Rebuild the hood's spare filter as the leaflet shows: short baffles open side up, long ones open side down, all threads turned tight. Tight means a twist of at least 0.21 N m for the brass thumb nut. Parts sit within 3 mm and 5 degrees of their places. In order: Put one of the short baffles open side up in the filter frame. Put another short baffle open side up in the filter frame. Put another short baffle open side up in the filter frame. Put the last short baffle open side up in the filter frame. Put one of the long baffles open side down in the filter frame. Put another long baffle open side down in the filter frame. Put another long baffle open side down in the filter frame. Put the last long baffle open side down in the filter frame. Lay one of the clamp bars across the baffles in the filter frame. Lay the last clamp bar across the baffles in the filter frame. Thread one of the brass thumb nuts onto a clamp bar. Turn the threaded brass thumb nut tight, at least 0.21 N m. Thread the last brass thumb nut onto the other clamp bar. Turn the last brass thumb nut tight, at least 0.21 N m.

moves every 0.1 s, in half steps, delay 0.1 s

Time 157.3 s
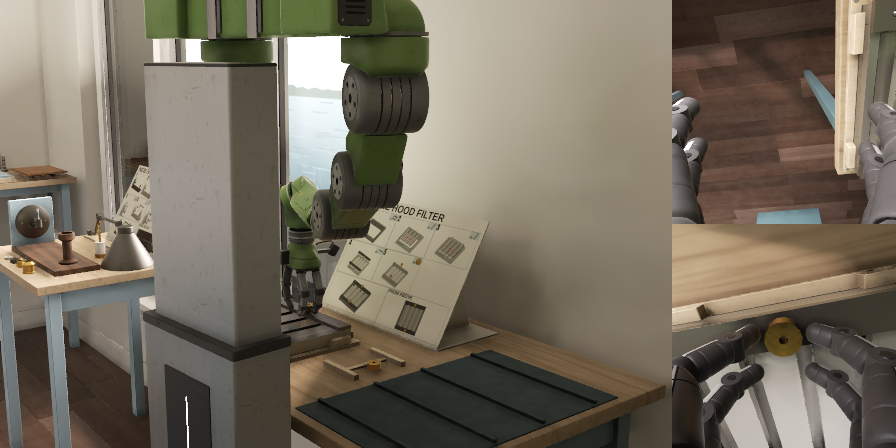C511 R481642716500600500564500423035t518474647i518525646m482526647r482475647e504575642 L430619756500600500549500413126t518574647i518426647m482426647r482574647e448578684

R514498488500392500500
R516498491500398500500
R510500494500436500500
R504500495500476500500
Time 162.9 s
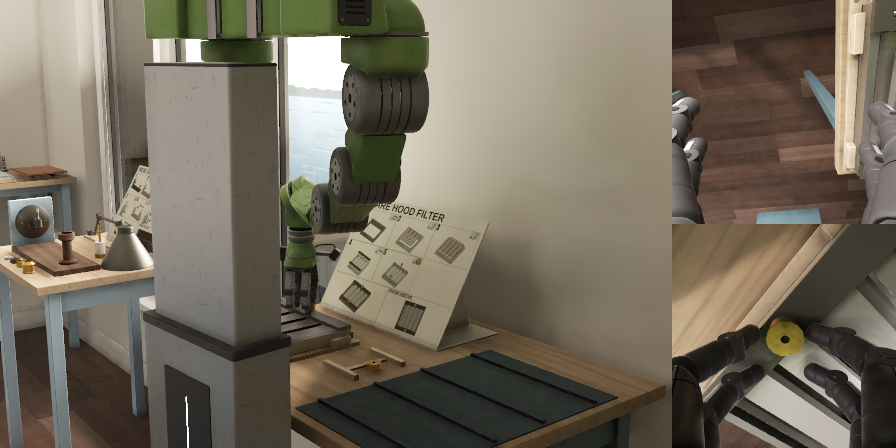C511 R480642718500600500504500400035t518475647i518525647m482525646r482475646e503573644 L430619756500600500549500413126t518574647i518426647m482426647r482574647e448578684

R505500481502386499500e503514485
R508500482502386499500e506512485
R512498484499386498500
R516498487499386498500
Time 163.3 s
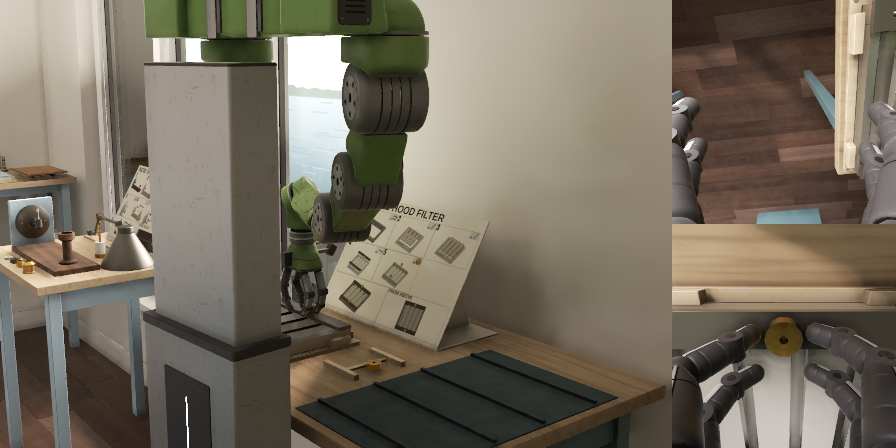C511 R482642715500600501578500437035t518475647i518525647m482525646r482475646e504576641 L430619756500600500549500413126t518574647i518426647m482426647r482574647e448578684

R517500489500386500500
R515500494500394500500
R510498497500434500500
R505498497500476500500
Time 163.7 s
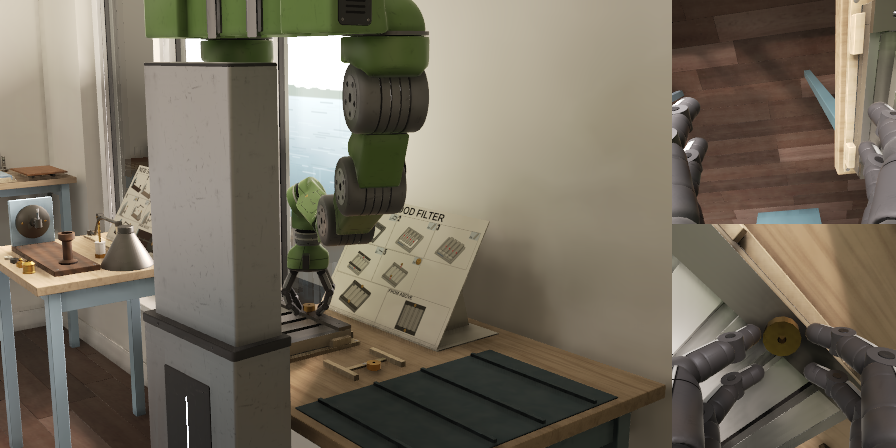C511 R485642714500600500600500502035t518475647i518525647m482525646r482475646e506577639 L430619756500600500549500413126t518574647i518426647m482426647r482574647e448578684

hold
hold
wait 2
R498498497500508500500t500505500i500494500m500496500r500505500
R496498497500516500500t500511500i500489500m500490500r500511500
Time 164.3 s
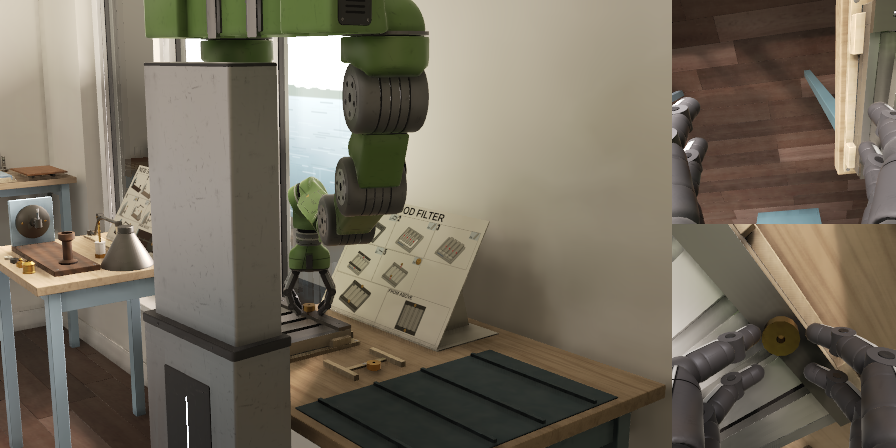C511 R485642714500600500600500503034t518475647i518525647m482525646r482475646e506577639 L430619756500600500549500413126t518574647i518426647m482426647r482574647e448578684

R496498497500522500500t500504499i500495499m500495499r500505499
R496500497500532500500t500510496i500485494m500485495r500515495
R490500499500564500500t500518491i500474487m500476488r500524488
R486498503502596499500t500524489i500469484m500471485r500529485
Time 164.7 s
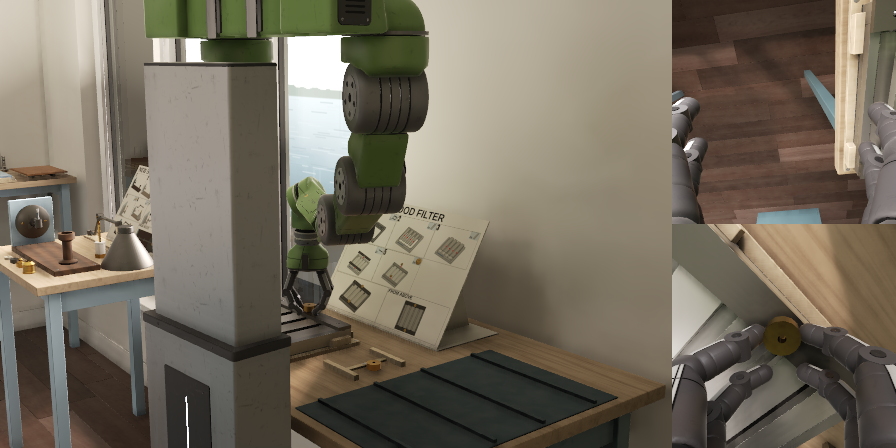C511 R484642714500600500598500481022t518480646i518518646m482513644r482486644e505577640 L430619756500600500549500413126t518574647i518426647m482426647r482574647e448578684

R485496506502612499500m500480489r500520489
R487496510500614500500t500525489i500467484m500482491r500518491
R491496512501614502500
R494496515503616501500i500467483
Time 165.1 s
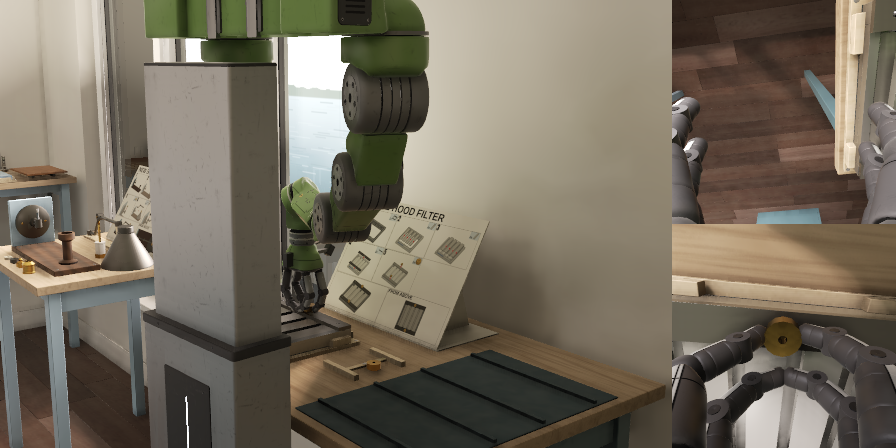C511 R481643716500600500553500415020t518482645i518518646m482505640r482495641e503575643 L430619756500600500549500413126t518574647i518426647m482426647r482574647e448578684

R497496515502614499500r500518490
R502496515500614500500
R504496516501614502500
R508496514503616501500
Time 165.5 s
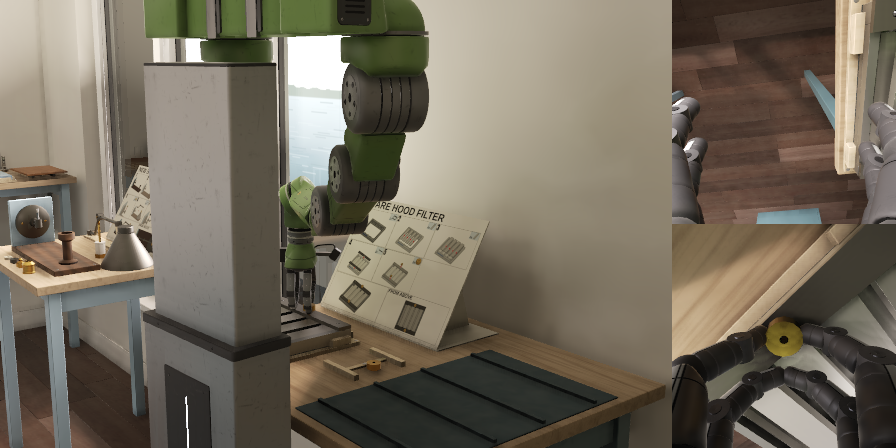C511 R480643720500600500470500405020t518482645i518519646m482505641r482495641e503572646 L430619756500600500549500413126t518574647i518426647m482426647r482574647e448578684

R511496512502614499500
R515496510500614500500
R516496507500616500500
R518496504502616499500
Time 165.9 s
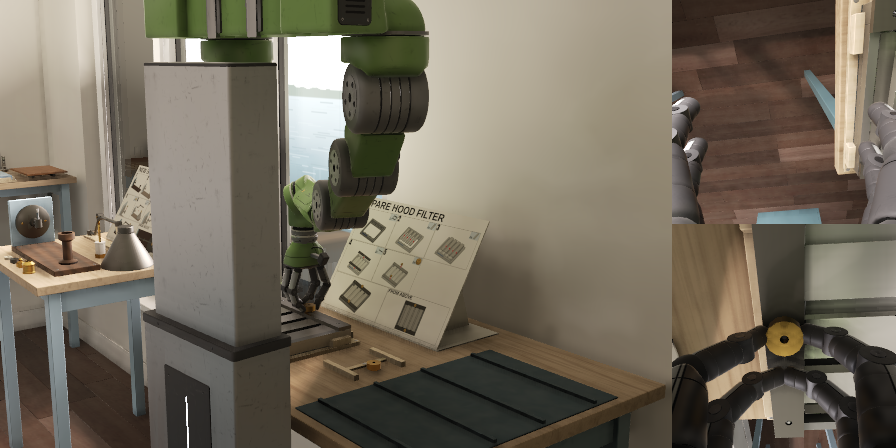C511 R483643722500600500408500460020t518483645i518519646m482505641r482495641e504571648 L430619756500600500549500413126t518574647i518426647m482426647r482574647e448578684

R519496501502614499500
R517496497502606499500
R512496498502568499500
R505496497500526500500
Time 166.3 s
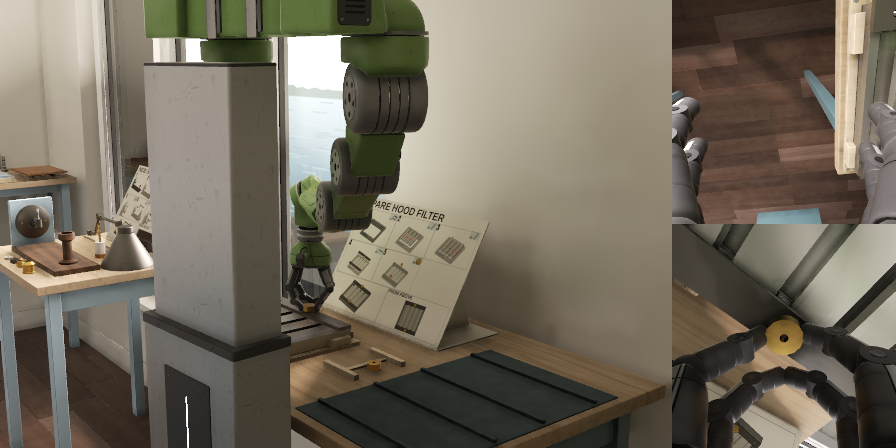C511 R486643722500600500407500536021t517482646i518519646m482505641r482495641e505572647 L430619756500600500549500413126t518574647i518426647m482426647r482574647e448578684

hold
Ri499465482
R502496499500502500500
R503496498502514499500t501523489i499466482
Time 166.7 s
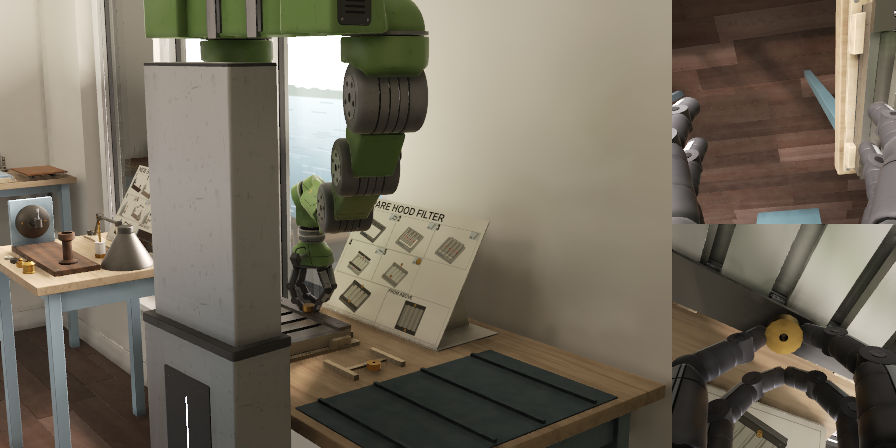C511 R486643723500600500409500541021t518482646i518519646m482505641r482495641e505572648 L430619756500600500549500413126t518574647i518426647m482426647r482574647e448578684

R507496496502528499500i499466482
R508496493500544500500i499466482
R508496493500552500500i499466482
R506496494500536500500i498466482
